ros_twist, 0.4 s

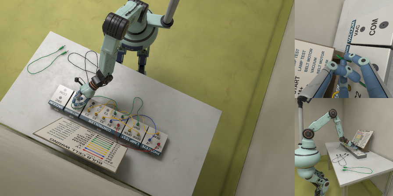R 520 -296 101, 58 -65 -49, -33 37 -87, 15, tips 0 28 102, 8 4 147, -9 4 147. Base. Camera 904 15 1531, -31 8 -95, -9 99 11

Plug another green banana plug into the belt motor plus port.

twist: {linear: {x: 0.000, y: 0.000, z: 0.000}, angular: {x: 0.00, y: 0.00, z: 0.00}}
gripper: {position: 0.000}
thumb: {thumb_x: 0.000, thumb_y: 0.000, thumb_z: 0.000}
index: {index_x: -0.011, index_y: -0.002, index_z: -0.007}
middle: {middle_x: 0.000, middle_y: 0.000, middle_z: 0.000}
cmd_vel: {linear: {x: 0.000, y: 0.000}, angular: {z: 0.000}}
